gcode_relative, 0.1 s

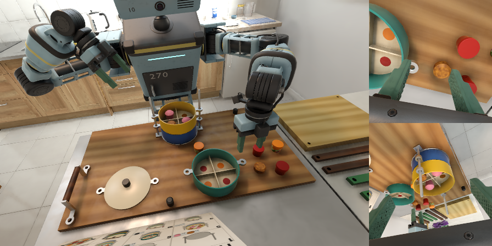R 351 -183 1139, 16 50 -85, -95 30 0, 110. L 635 207 972, 4 0 -100, -6 100 -1, 56. Base. Camera 973 -30 1410, -75 8 -66, 16 98 -7

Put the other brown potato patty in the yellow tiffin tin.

T2 G91 G1 X7.3 Y9.3 Z-10.2 A0.2 B0.9 C-2.2 S56.0
